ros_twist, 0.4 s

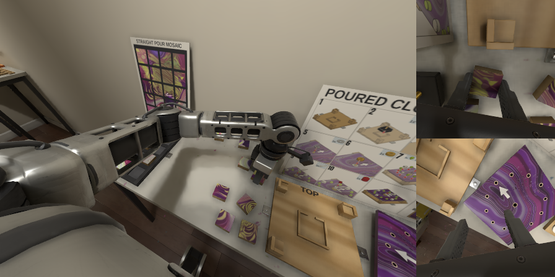R 297 -324 131, 0 0 -100, 69 -72 0, 58. L 417 -17 18, 0 0 -100, -98 21 0, 41. Base. Head 25 44. Camera 115 35 434, 65 30 -69, 42 -91 0

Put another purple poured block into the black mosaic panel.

right_twist: {linear: {x: 0.000, y: 0.000, z: 0.000}, angular: {x: 0.00, y: 0.00, z: 0.00}}
right_gripper: {position: 0.058}
left_twist: {linear: {x: 0.001, y: 0.080, z: 0.100}, angular: {x: 0.00, y: 0.00, z: 0.33}}
left_gripper: {position: 0.031}
cmd_vel: {linear: {x: 0.000, y: 0.000}, angular: {z: 0.000}}
head: {pan: 0.00, tilt: 0.00}
